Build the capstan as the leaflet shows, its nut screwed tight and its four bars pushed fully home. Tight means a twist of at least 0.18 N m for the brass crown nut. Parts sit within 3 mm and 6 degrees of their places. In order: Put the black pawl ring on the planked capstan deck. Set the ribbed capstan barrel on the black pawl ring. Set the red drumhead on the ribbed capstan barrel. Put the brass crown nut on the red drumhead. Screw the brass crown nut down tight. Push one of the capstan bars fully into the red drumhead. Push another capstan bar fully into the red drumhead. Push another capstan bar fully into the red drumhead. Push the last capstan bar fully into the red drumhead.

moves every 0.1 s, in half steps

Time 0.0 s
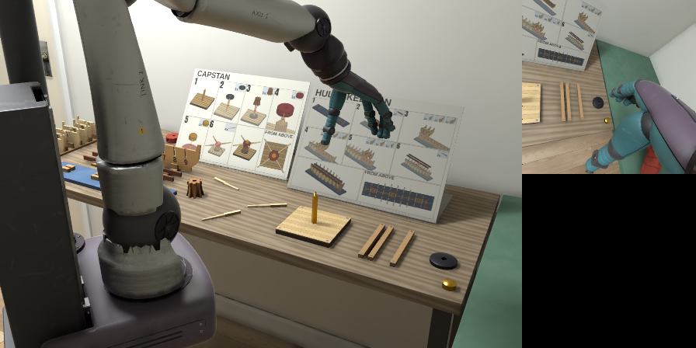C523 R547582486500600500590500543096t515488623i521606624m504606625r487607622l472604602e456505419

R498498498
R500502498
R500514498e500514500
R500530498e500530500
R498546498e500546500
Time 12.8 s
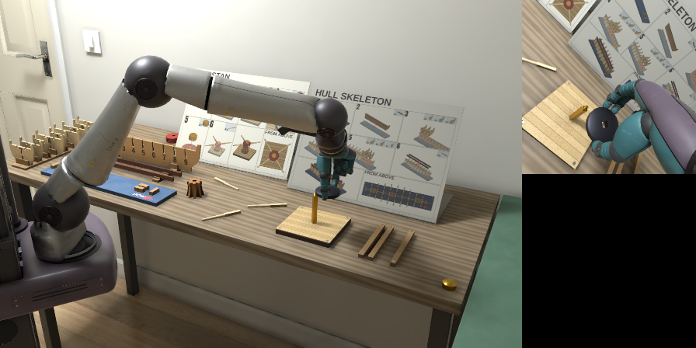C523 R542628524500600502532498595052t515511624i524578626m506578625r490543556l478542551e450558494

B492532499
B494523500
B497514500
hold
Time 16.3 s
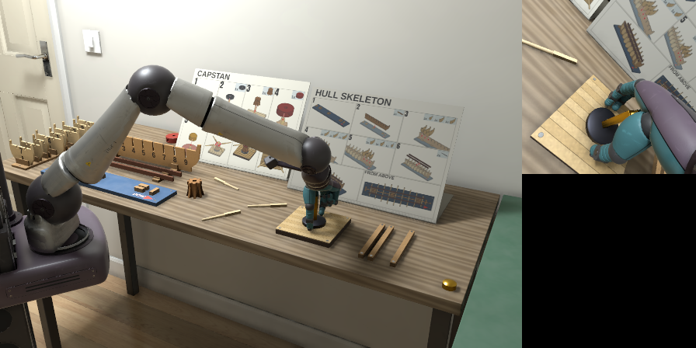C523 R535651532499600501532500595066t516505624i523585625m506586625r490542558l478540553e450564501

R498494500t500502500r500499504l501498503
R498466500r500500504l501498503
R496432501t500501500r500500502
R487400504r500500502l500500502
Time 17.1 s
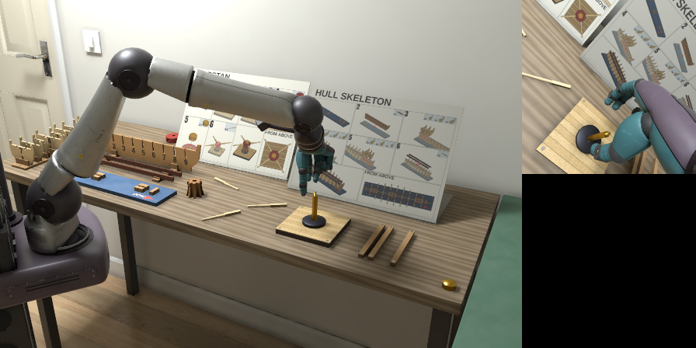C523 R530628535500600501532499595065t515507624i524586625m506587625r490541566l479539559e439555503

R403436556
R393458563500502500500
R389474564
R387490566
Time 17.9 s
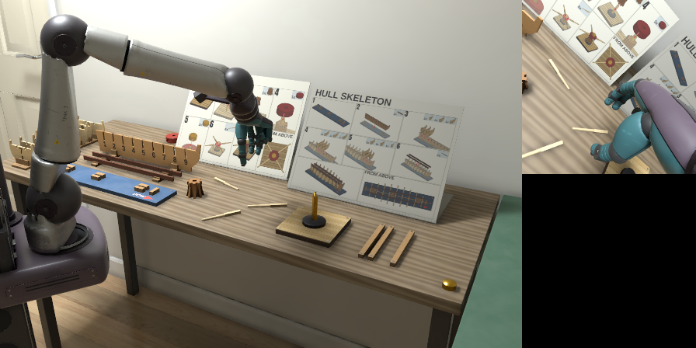C523 R493620557500600501533500594064t515507624i524586625m506587625r490540566l479539559e407540508

R387528564500500500500
R389534562
R391540562
R394546561500502500500
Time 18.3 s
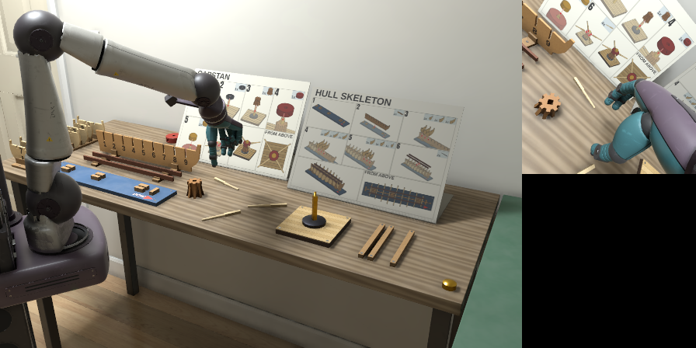C523 R474626568500600500533500594064t515507624i524586625m506587625r490540566l479539559e395539508

R398552559
R414560548
R434562536500500500500
R463546519
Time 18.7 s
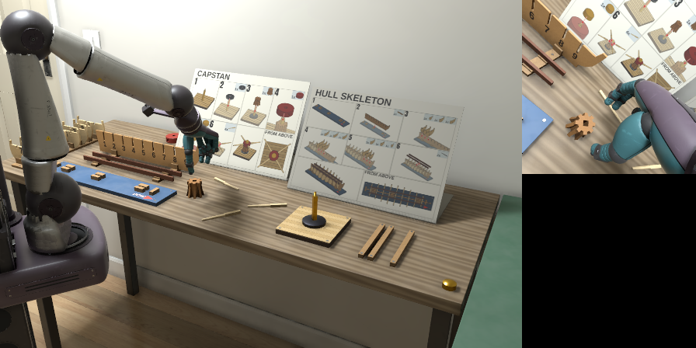C523 R459636577500600500534500594064t515507624i524586625m506587625r490540566l479539559e390539508

R483524507
hold
hold
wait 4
R502498498
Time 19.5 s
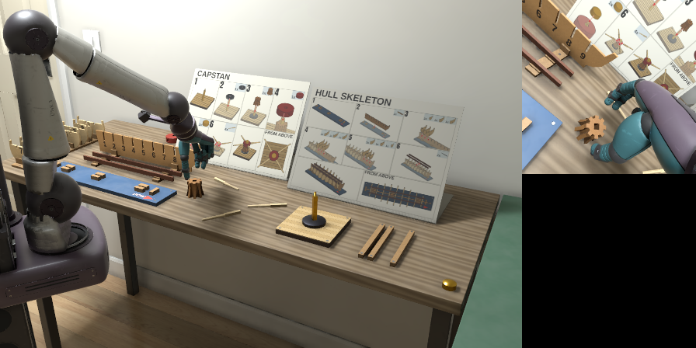C523 R457639579500600500534500594064t515507624i524586625m506587625r490540566l479539559e391539508

hold
hold
R500500498
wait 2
R498522500t500505500i500495500m501495500
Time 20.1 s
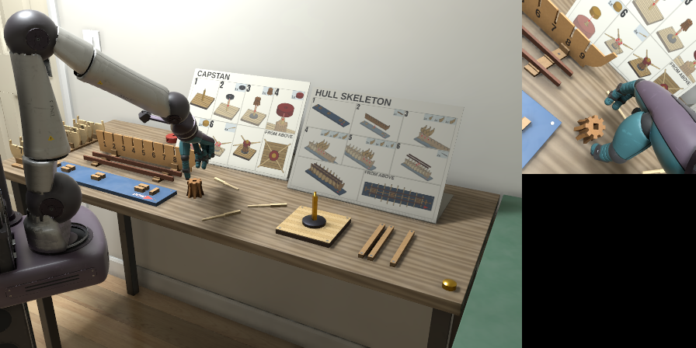C523 R457639579500600500534500594064t515507624i524586625m506587625r490540566l479539559e391539508

R498546500
R498558500t500505500i500495500m500495500
R498552498t500504500i500499500m500499500
R498532498t500508500i500497500m500497500r500501498l500500499
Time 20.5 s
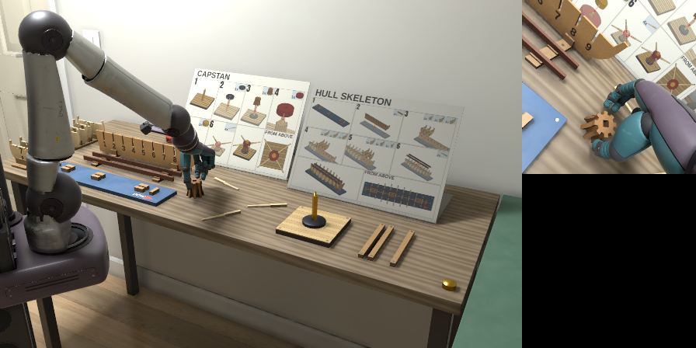C523 R457648579500600500534500594053t515513624i524581625m506581625r490540566l479539559e398539510

Rt500502500i500498500m500498500r499500500l500500501
Rt500498500i501500500m500499500r500500501
R500498498i500501500
hold
Rt500505500i500495500m500495500
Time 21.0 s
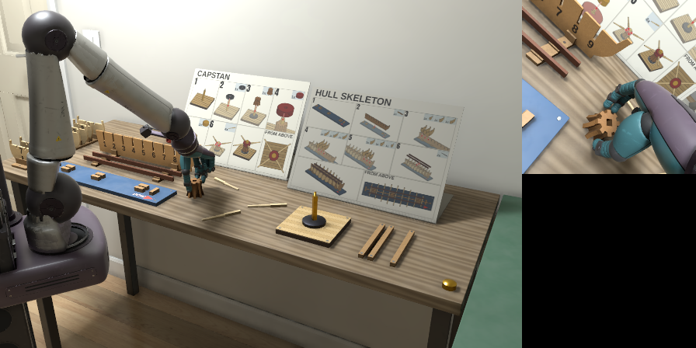C523 R457649579500600500534500594052t515513624i524580625m506580625r490540566l478539560e399539510

Ri500495500
Ri500495500m500495500
Rt500504500i500495500m500495500
Rt500504500i500495500m500495500
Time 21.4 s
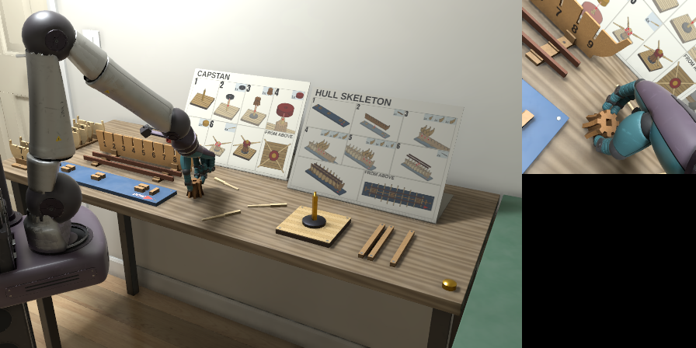C523 R457649579500600500534500594040t515519624i524573625m506574625r490540566l478539560e399539510

Ri500495500m500495500
Rt499500500i500495500m500495500
Rt500503499i500498499m500498499
Rt501511498i499497499m500497498r500500498l501500498
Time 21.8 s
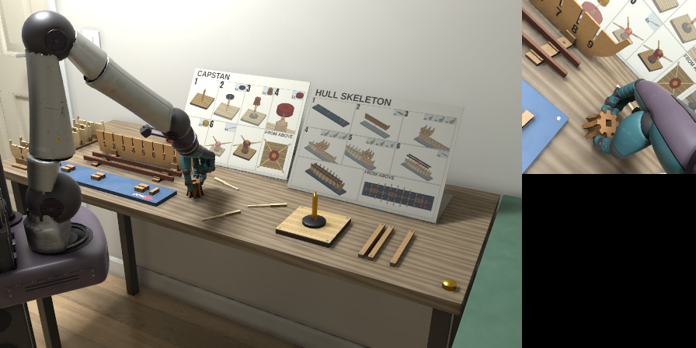C523 R457649579500600500534500594035t515519624i524569625m506569626r490540566l478539560e399539510

Rt502519496i499495498m500495497r500500497l501500497
R500496498t501518496i499493498m500493497
R503480496i499491498m499492497r500500497l501500497
R512462490500498500500m499491498r500500497
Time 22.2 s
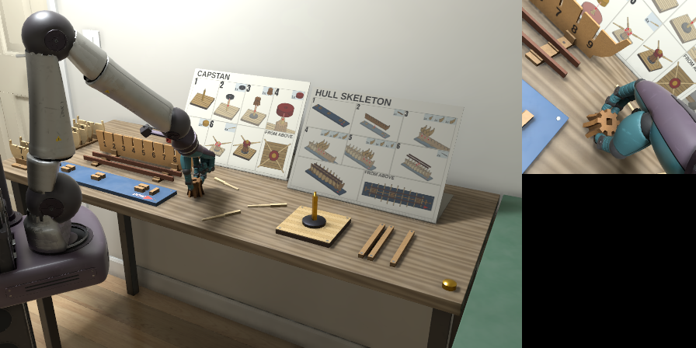C523 R457648579500600500534500594033t515522624i524570625m506570625r491540563l479539557e399539510

R536444475500496500500l500500498
R565436459500494500500m500492498r500500497l500500498
R587436446500492500500
R596440440500492500500r499500497l500501498
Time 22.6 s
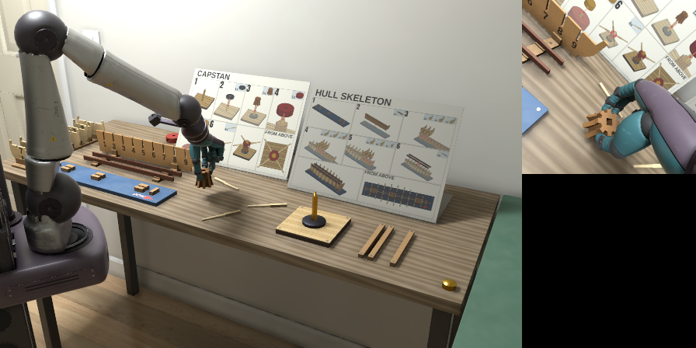C523 R466638574500600500531500595033t515522624i524570625m506570625r491540560l479539554e397539509

R601446436500492500500
R603452437500492500500
R605456435500492500500r500501499l500501498
R605460433500492500500
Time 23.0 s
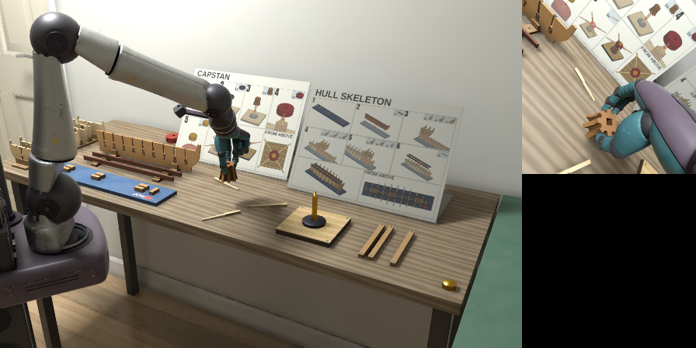C523 R483630563500600500526500597033t515522624i524570625m506570625r490540558l478541552e405540509

R607464433500492500500
R607468433500492500500r500501499l500501499
R607472433500492500500
R607474431500492500500
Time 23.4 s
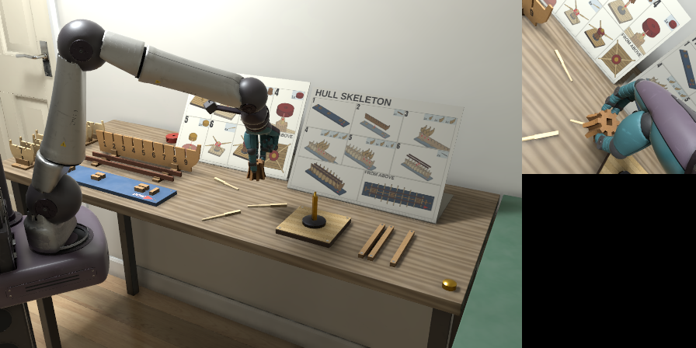C523 R502624552500600500521500598033t515522624i524570625m506570625r490541556l478542551e418544508

R607478431500492500500r500502499
R609482432500492500500
R609490434500492500500
R607496433500492500500
